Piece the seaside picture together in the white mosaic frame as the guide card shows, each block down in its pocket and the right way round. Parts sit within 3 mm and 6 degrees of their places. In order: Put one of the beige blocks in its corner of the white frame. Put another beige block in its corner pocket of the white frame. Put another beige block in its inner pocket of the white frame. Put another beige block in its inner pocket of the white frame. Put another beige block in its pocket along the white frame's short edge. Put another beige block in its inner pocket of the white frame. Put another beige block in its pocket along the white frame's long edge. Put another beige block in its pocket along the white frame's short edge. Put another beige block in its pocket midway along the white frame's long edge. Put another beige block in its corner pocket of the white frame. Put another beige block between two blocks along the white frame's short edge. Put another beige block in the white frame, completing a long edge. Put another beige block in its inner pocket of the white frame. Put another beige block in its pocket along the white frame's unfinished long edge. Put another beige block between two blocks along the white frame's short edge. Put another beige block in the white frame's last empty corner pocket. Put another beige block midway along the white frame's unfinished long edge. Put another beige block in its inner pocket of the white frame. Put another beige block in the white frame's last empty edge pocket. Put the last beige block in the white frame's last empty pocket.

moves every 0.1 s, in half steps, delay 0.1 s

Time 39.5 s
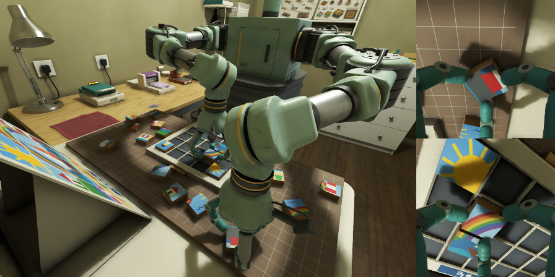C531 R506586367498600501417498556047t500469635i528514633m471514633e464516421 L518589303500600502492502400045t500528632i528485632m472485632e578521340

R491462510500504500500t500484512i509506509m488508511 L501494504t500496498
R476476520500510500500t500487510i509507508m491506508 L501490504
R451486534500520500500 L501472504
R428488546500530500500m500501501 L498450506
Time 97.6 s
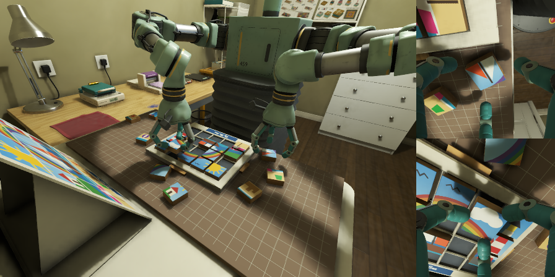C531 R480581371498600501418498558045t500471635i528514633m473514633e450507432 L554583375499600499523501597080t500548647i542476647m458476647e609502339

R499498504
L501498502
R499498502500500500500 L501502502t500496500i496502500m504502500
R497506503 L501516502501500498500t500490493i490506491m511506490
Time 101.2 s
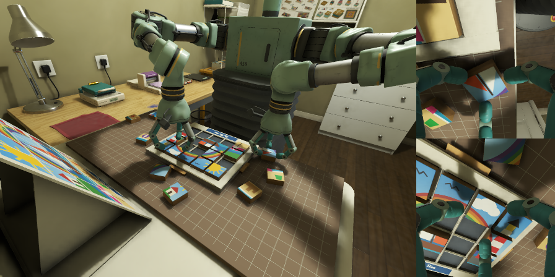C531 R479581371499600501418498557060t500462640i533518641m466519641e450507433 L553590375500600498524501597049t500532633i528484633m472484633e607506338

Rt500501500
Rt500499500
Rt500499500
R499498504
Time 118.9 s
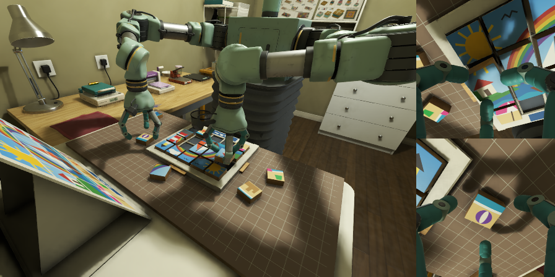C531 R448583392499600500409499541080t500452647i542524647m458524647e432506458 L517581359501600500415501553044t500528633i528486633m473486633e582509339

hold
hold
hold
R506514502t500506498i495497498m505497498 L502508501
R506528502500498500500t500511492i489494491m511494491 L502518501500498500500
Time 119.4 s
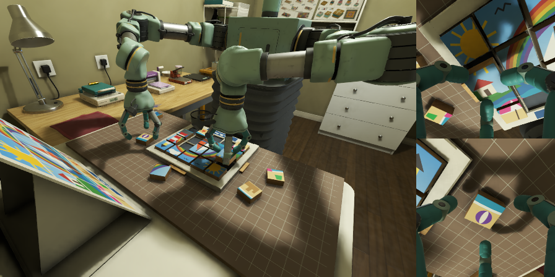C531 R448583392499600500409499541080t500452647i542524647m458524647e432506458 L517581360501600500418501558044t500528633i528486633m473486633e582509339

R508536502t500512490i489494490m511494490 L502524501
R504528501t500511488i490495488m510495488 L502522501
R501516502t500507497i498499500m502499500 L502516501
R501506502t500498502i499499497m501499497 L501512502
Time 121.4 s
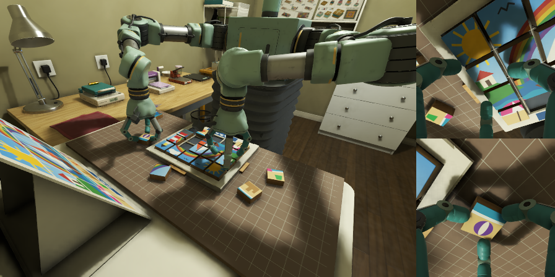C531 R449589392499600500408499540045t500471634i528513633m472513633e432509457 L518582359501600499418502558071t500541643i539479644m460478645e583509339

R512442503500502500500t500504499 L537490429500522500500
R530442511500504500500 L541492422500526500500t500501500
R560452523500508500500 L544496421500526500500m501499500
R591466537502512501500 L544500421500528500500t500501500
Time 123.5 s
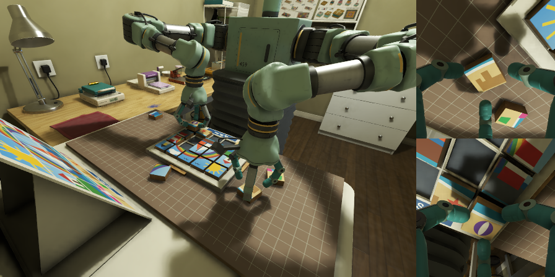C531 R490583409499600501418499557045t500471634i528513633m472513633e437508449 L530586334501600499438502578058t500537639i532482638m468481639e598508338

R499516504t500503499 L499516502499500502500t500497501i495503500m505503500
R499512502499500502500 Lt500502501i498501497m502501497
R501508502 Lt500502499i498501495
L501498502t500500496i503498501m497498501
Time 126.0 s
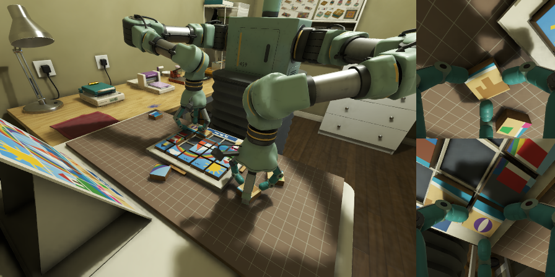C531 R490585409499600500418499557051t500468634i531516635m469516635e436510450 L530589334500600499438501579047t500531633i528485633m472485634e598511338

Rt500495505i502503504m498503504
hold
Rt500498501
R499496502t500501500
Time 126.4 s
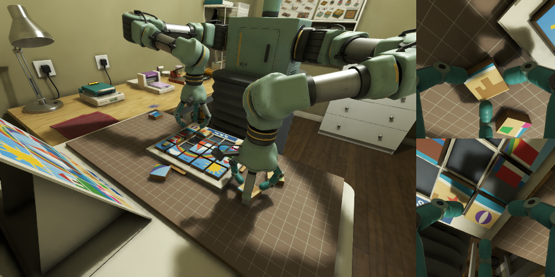C531 R490581409499600500418499557061t500462640i534519640m466519640e436507450 L530589334500600499438501579048t500531633i528484633m472484633e598511338

Rt500501499
Rt500501500
R493498509t500492506i506504506m494504506 Lt500493500i492504500m507504500
R482496518t500489507i508505506m492505506 Lt500499500i498501499m502501499
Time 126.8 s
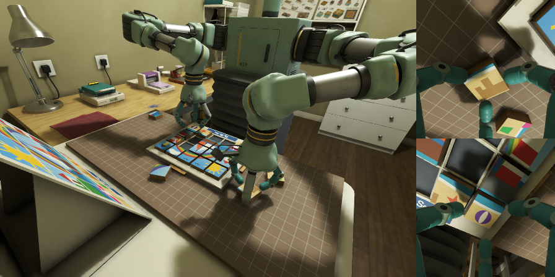C531 R490581409499600500418499557061t500463640i534519640m466519640e436507450 L530589334500600499438501579048t500531633i528484633m472484633e598511338

R461492535t500491505 Lt500498499i494503498m506503498
R438486551 Lt500497497i490505494m510505494
R419484564 Lt500494496i488506493m512506493
R411486572
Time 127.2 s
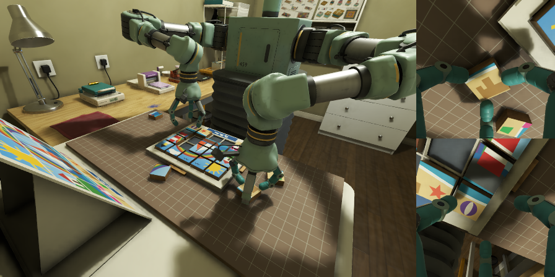C531 R483580414499600500418499557080t500452647i542524646m458524646e433506456 L530589334500600499438501579045t500529632i528486633m472486633e598511338

R408490573500498500500 Lt500494498m512505494
R408494573 L501492502
R409498572 L501480502i487504494
R409502572 L501458502t500496498
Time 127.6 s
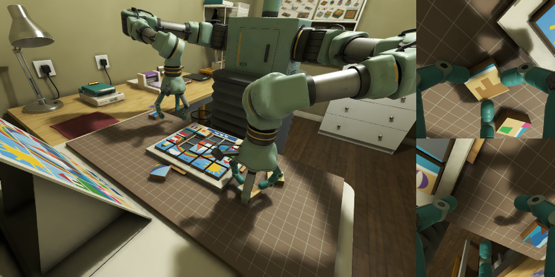C531 R468579425499600500417499556080t500452646i542524646m458524646e426504475 L530589334500600499438501579044t500528632i528487632m472487632e598511338

R409506572 L496444513500498500500m513503495
R408508573502500501500 L491440533500496500500
R418514568 L481450567500490500500
R432518555 L470462606500486500500
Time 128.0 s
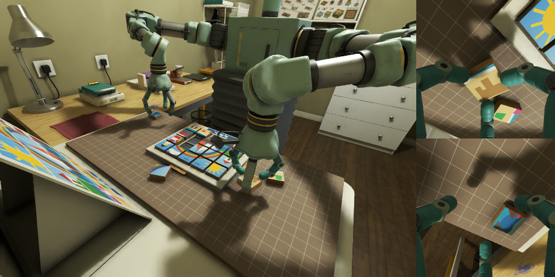C531 R453580436499600500417499556080t500452647i542524646m458524646e424504495 L529581337500600499437501578044t500528632i528487633m472487633e598507338

R456520537 L461474635500482500500i487503494
R476514520 L457482650501480498500m513503494
L454490653500478500500
L455498656501478498500
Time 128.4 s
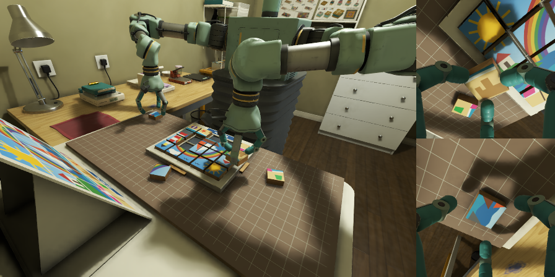C531 R446583442499600501417499556080t500452646i542524646m458524646e424506506 L523577357501600499430501571044t500528632i528486633m472487633e591505338

L455504656500478500500
R504496501 L457510656500478500500
L460516640502480501500
L469522616502484501500
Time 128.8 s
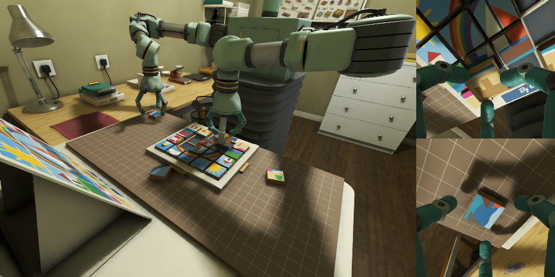C531 R445583442499600501417499556080t500452646i542524646m458524646e424506506 L515578382501600498422502562044t500528632i528486633m472487633e573507342

L480520577
L492514543500494500500i486503494m514502494
hold
hold
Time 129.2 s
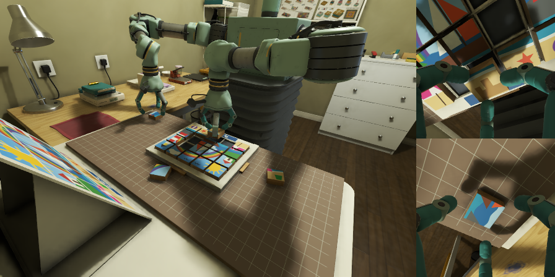C531 R445583442499600501417499556080t500452646i542524646m458524646e424506506 L511581394502600499418502558044t500527632i528486633m472486633e560512346

R502498501500498500500 L502498501
R502498501 Lt500497499
hold
hold
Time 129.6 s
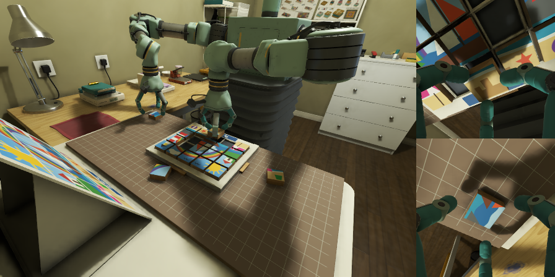C531 R445583442499600501417499555080t500452646i542524646m458524646e424506506 L511581395502600499418502557044t500527632i528486633m472486633e559512347

hold
hold
R504496499 L502498499
R505496497 L505498497i485502493
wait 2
Li486502494
L502498501
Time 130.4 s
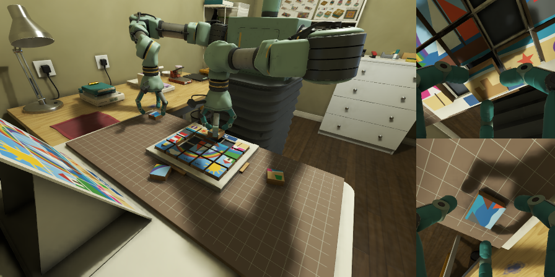C531 R446583442499600501417499555080t500452646i542524646m458524646e424506505 L511582394502600499418502557044t500527632i528486633m472486633e560512346

Lt500498499
R504500501t500504500i496498500m504498500 L502500501i486503493
R504514501t500511493i489494491m510494491 L500508500501502502500
R506528502499500502500t500512491m510494491 L499518502
R506534502t500511488i490494487m511494487 L500522500m515502493
R504528501t500504494i497498494m504498494 L500522500500502500500i485502493
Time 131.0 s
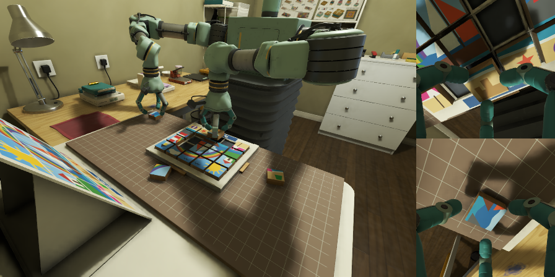C531 R446585442499600501417499555065t500459643i535520643m465520643e424507505 L511582394501600499418502558044t500527632i528486633m472486633e560513346

R504516501i497498495m503498495 L502516501
R502506501 L502512501
Rt500501500
Rt500502498 L502504501i486502494
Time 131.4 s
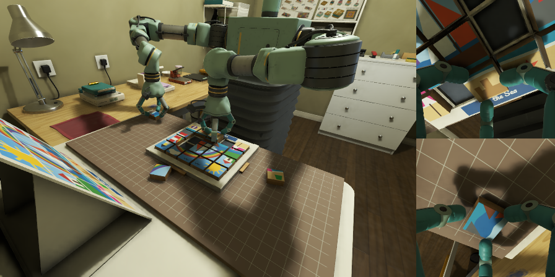C531 R446589442498600501417498555050t500466635i528516633m472516633e423509504 L510586394501600499419501559044t500527632i528486632m472486633e559515347

Rt500502500i497499499m503499499 Lt500499500
Rt500502502i495497498m506497498
Rt500501500i499500500m501500500 Lm515502493
Rt500500498i500501500
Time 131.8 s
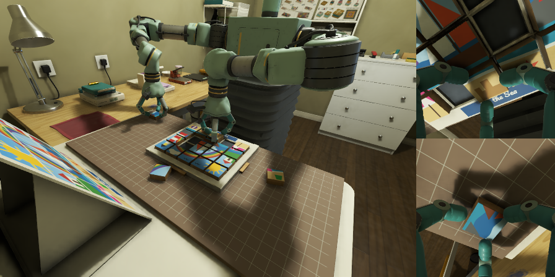C531 R446589442498600500417498555048t500467635i528515633m472515633e423509504 L510586394501600499419501559044t500527632i527485632m472486633e559515347

hold
Rt500500498i499501500m501501500 L502492501
L502484501m516502493
L502482501
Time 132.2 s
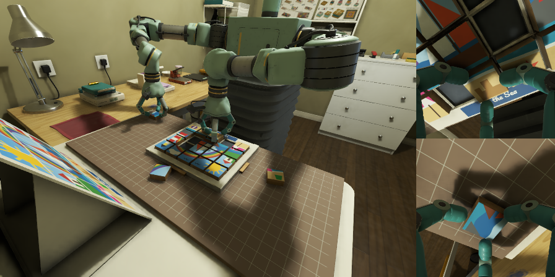C531 R446589442498600500417498555048t500468633i528516633m472516633e423509504 L510586394501600499419501559044t500527632i527485632m471486633e559515347

L504486501502502501500i486503494
L504498501
L504506501
L504512501i486502494m516502492
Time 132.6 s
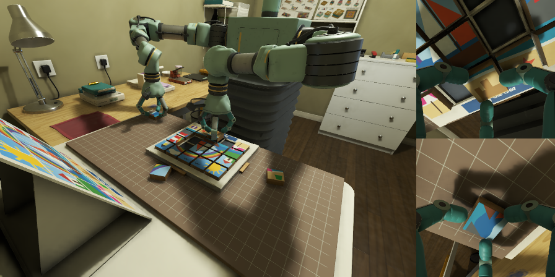C531 R446589442498600500417498555048t500468633i528516633m472516633e423509504 L510585394501600500419501559044t500527632i527485632m472485633e559514346

Ri498500499 L502512501
L502508501m516502493
L502504501
Lm516502493
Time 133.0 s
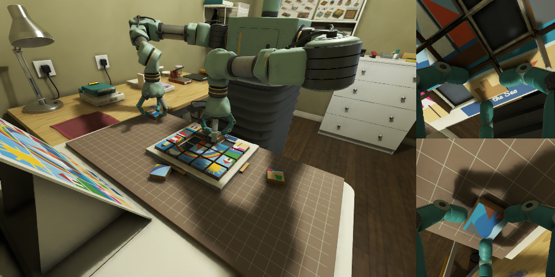C531 R446589442498600500417498555048t500468633i528516633m472516633e423509504 L510586394501600500419501559044t500526632i527485632m472485633e560515346

Rm501500499
hold
hold
Rm502500499 Li492502497m509502496
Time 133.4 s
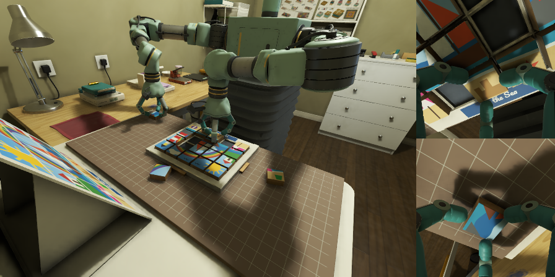C531 R446589442498600500417498555048t500468633i528516633m472516633e423509505 L510587394501600500419501559044t500526632i527485632m472485633e559516346

Ri498499499 Li498500500m502500500
L502494501t500501500i501499501m499499502
L502488501t500503500i502499503m498499504
L502474501t500505501i504498505m496498505
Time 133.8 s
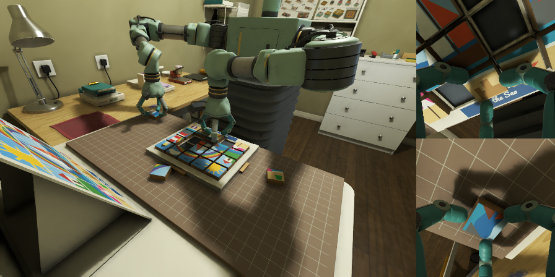C531 R446589442498600500417498555048t500468633i528516632m472516632e423509505 L510587394501600500420501559044t500526632i527485632m471485633e559516347

L502462501t500506504i507496508m494496508
L502466501t500508507i504497505m497497504
L504478501
Rm503499500 Lt500506505
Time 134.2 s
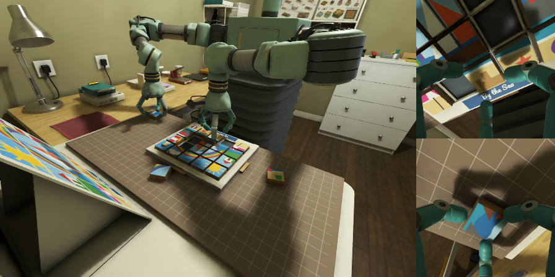C531 R446589442498600500417498555048t500468633i528516632m472516632e423509505 L510582394501600500420501559059t500534637i534481640m466481641e560512346

hold
Ri498500500 Lt500501500
hold
Rt500508500i499500500m501500500 L508496494500506500500t500506506i506496507m494496506
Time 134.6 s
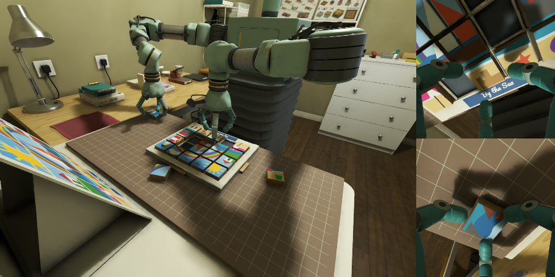C531 R446589442498600501417498555048t500468633i528516633m472516633e423509505 L510582394501600500420501559061t500538640i534481640m467481640e560512346

Rt500501500i498499499m501499499 L518494482500514500500t500510507i508495507m492495506
Rt500502500i494497498m505497498 L533490464500526500500
Rt500502498i490495495m509495496 L551486444500540500500
Rt500506497i488494494m512494494 L566484430500552500500
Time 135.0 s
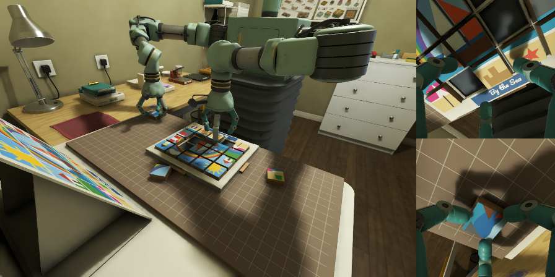C531 R446589442498600500417498555045t500471633i528515633m472515633e423509504 L513581391501600500425501566079t500547646i541476647m459476646e562511345

L573484421500558500500
Rt500505498 L576488418498560499500
R502494501 L574490417498560499500
R502480501 L574492417498560499500
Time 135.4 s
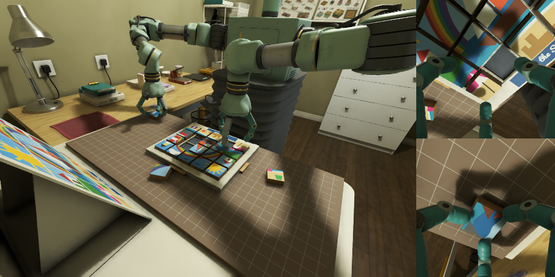C531 R446589442498600500417498555045t500472632i528514633m472514633e423509505 L524579379501600499449501586080t500548647i542476647m459476646e578505340

R502456501 L576496418501560498500
R511442491500490500500 L575500420500560500500
R529440473500476500500 L576504418500560500500
R555450445502450501500e501458417 L575508420500560500500
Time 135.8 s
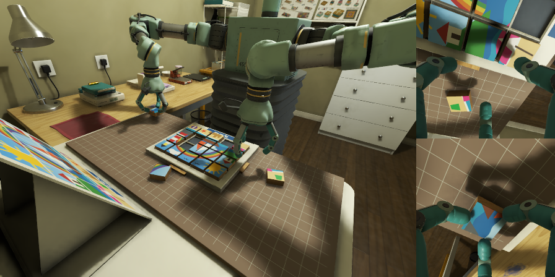C531 R446585442498600500416499555045t500472632i528514633m472514633e424507505 L534579367501600499476501597080t500548647i542476647m459476646e595501338

R584462412502424501500 L574510417500560500500
R605472389502402501500 L567514426500556500500
R617480375501392498500 L556518437498546499500
R622488373501388498500i487495494 L539518457498532499500
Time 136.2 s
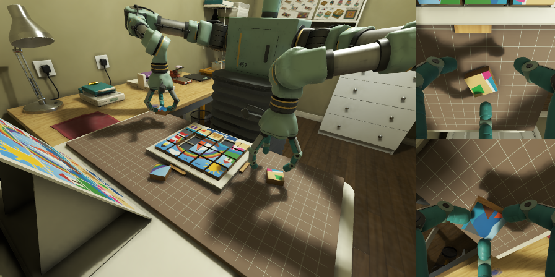C531 R459578428498600501401498515044t500472632i528514633m472514633e424500489 L547581353500600499512501599080t500548647i542476647m459476646e612501339

R622496373501388498500 L523512478
R622506373498388499500
R620512372498388499500
R610518384498398499500
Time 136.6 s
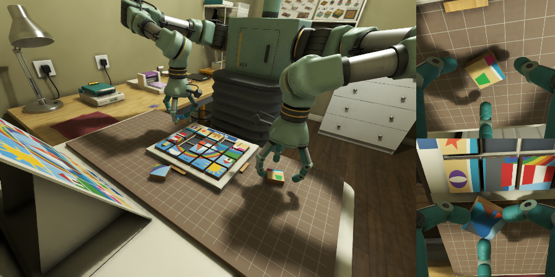C531 R479577407498600500411499454044t500472632i528514633m472514633e433497460 L551583348500600498522502597080t500548647i542476647m459476646e617502340

R589522407499416498500
R562522437499442498500
R532514468499468498500
R513506489498486499500
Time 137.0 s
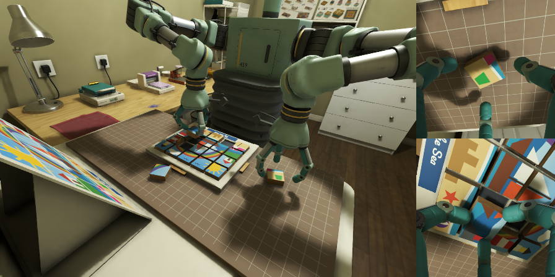C531 R493581392499600500440499420044t500472632i528514633m472514633e445498439 L551583348500600498522502597080t500548647i542476647m459476646e617502340

hold
Rm513496494
hold
hold
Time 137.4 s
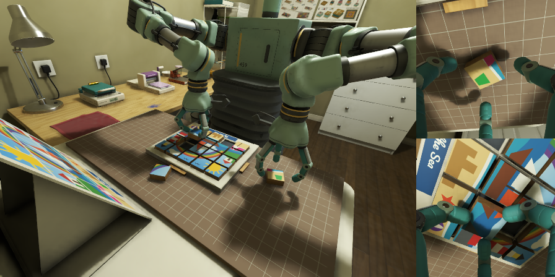C531 R494582391499600499443499418044t500472632i528514633m472514633e447498437 L551583349500600498522502597080t500548647i542476647m459476646e617501340

hold
R496498505 L499498504
L496496505
hold
hold
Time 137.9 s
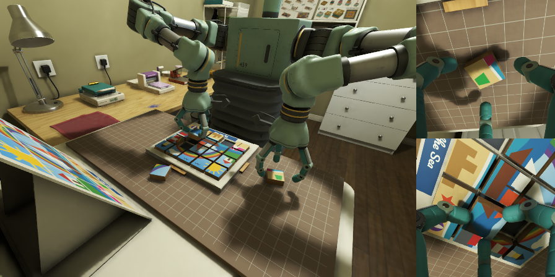C531 R494582391499600499443499418044t500472632i528514633m472514633e446498438 L551583349500600498522502597080t500548647i542476647m459476646e617502340

hold
hold
R498506501 L501516504500502500500t500492495i493504495m507504495
R498516501 L501532504t500488491i490506491m510506491
R498522501 L501538504t500488490i490506490m511506489
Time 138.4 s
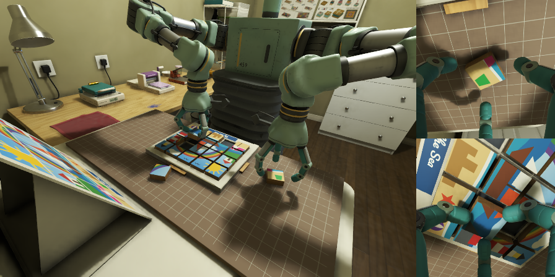C531 R494582391499600499443499418044t500472632i528514633m472514633e446498438 L551583349500600498522502597077t500546646i540477646m460477646e617502340

R498520501 L499530502t500492493i495503494m505503494
R499516502m513497494 L499516502t500498497i496502494m504502494
R499512502 Lt500500499i497502495
hold
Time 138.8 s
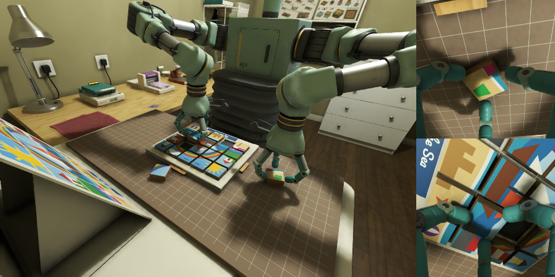C531 R493585391499600499443499418044t500472632i528514633m472514633e446501437 L551589349500600499523501597053t500534636i530483636m470483636e616505339

L499498502t500499498
Ri486496493 Lt500497497
Lt500498500i497501499m503501499
Lt500498503i494503498m506503498
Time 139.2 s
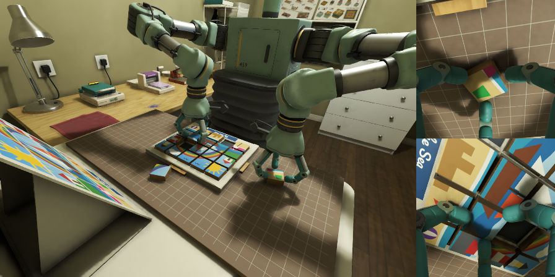C531 R493587391499600499443499418044t500472632i528514633m472514633e446502437 L551589349500600498523502597050t500533634i528484632m472484633e616505339

Rm514497494 Lt500497502i492505496m508505496
Rt500502499i493498497m507498497 Lt500494498i500499500m500499500
Rt500499500i499500500m501500500 Lt500500497i498499499m502500499
R499496504t500498500i501501501m499501501 Lt500499497i494501498m506501498
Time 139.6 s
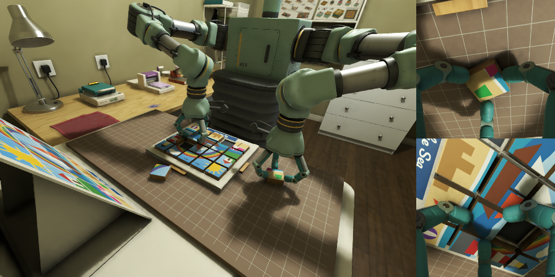C531 R493587391499600499443499418044t500472632i528515633m472514633e446502437 L551589349500600498523502597046t500530636i528486632m472486632e616505339

R499492504t500497500i503502503m497502503 Lt500497497i490505496m510505496
R499480504t500496502i504502505m496502505 Lt500493497i488506494m513506494
R501466502t500495504i507504509m492504509
R497462495500506500500t500488512i512507511m489507511 L501496502t500495498
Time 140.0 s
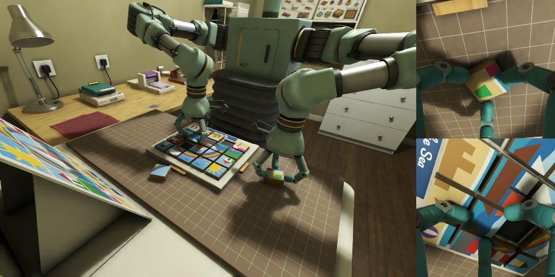C531 R493586391499600499443499418050t500469632i530516635m470516635e446501437 L551589349500600498523502597045t500528632i528486632m472486632e616505339

R489468480500518500500t500485513i510507509 L501494502i487505494
R475478457500536500500t500488509i506505505m494505505 L501480502
R462484431500558500500 L499456502
R451486411499574502500 L496442507500490500500
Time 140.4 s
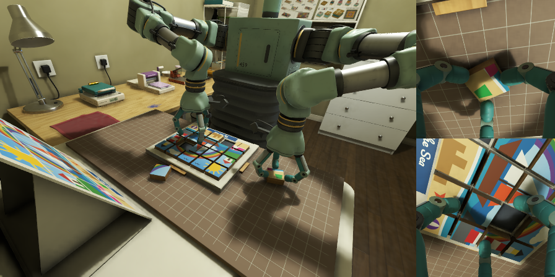C531 R492581388499600499437499423077t500455646i542524646m459523646e447498437 L551589349500600498523502597045t500528632i528486632m472486632e616505340

R447488402499582502500 L489442516500474500500
R444492399498586501500t500499500 L481456530500446500500
R444496399498586499500 L468470545500416500500
R444502399498586499500 L459480555500392500500
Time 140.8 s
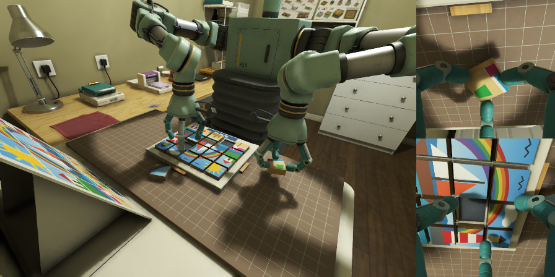C531 R485579375498600500413499450080t500453646i542524647m458524647e451500432 L550581350500600498516502599045t500528632i528486632m472486632e616501340

R444506399498586501500 L453486561500380500500
R449512408498578501500 L453488563502376501500
R459518426498564501500 L455490564500374500500
R473518450498544501500 L455492564500374500500
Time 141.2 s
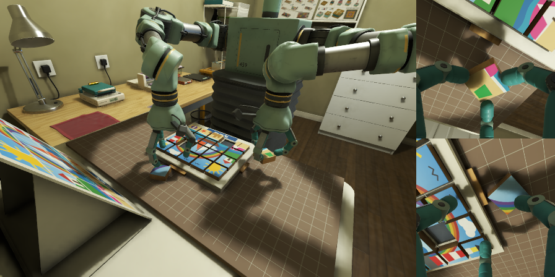C531 R475580356499600501400499502080t500452646i542524647m458524647e460506423 L543578359501600499452502588045t500528632i528486632m472486632e607503338

R484512475 L454494566500374500500
L452496565500374500500
L452498565500374500500
L455502564500372500500
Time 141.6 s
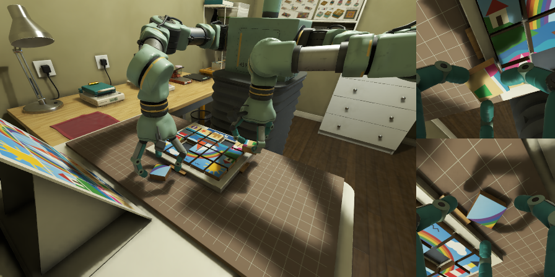C531 R472583349499600500402499521080t500452646i542524647m458524647e467510419 L535577369502600500407501537045t500528632i528486632m472486632e596508338

L455504562500372500500
L455506562500372500500
L455506564500374500500
L458510559500386500500
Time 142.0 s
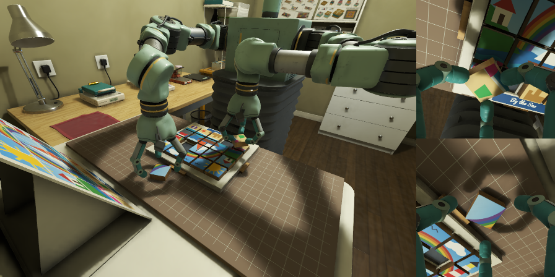C531 R472583349498600500402498521080t500452646i542524647m458524647e467510419 L528578378501600501405502468045t500528632i528486632m472486632e585515339

L465514548500406500500i487504494
L475514535500434500500
hold
L495504509
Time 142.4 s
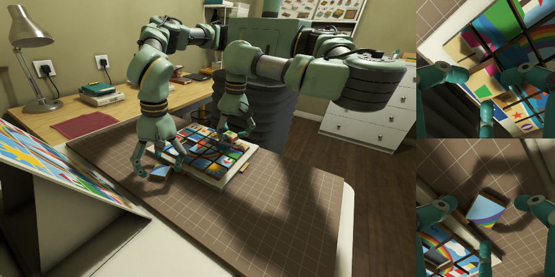C531 R472583349498600500402498521080t500452646i542524647m458524647e467510419 L522580386501600502437502422045t500528632i528486632m472486632e575523341

L499500504500496500500
hold
hold
hold
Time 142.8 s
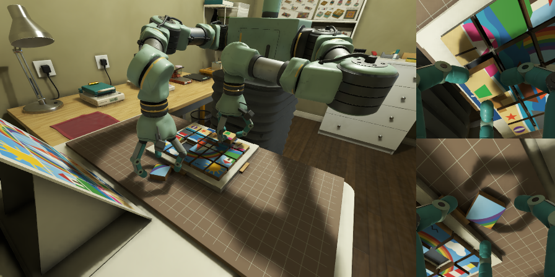C531 R472583349498600500402498521080t500452646i542524647m458524647e467510419 L521581387501600502443502418045t500528632i528486632m472486632e574524342

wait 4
R502514507t500508495i493496495m507496495 L501510502498498499500
R502530507t500512491i490494491m511494491 L503520503
R502538507t500512490i490494490m510494490 L503526505
R502530507501500498500i495497494m505497494 L501522504
